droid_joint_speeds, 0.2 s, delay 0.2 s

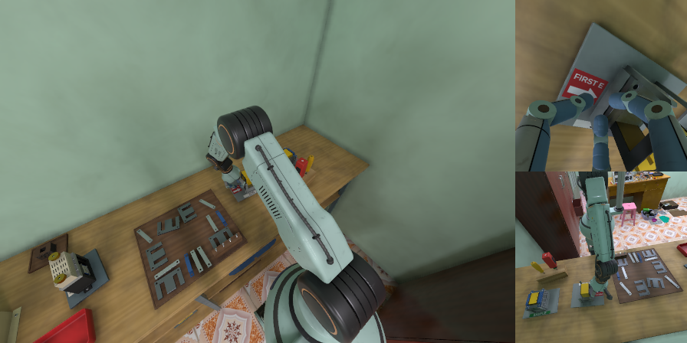R joints 1 52 85 -26 42 114, 563 -83 48, -2 -29 -96, -8 -95 29, 22, tips 0 -19 147, 17 9 146, -17 10 147. Torso joints 316. Base. Camera 34 164 768, 55 -39 -73, -58 -82 0

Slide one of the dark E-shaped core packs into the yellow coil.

[-0.05, -0.06, 0.00, 0.03, 0.07, 0.01, 0.65, 0.000, -0.090, 0.000, 0.076, 0.045, -0.001, -0.076, 0.045, 0.000, 0.000, 0.000, 0.000, 0.00]
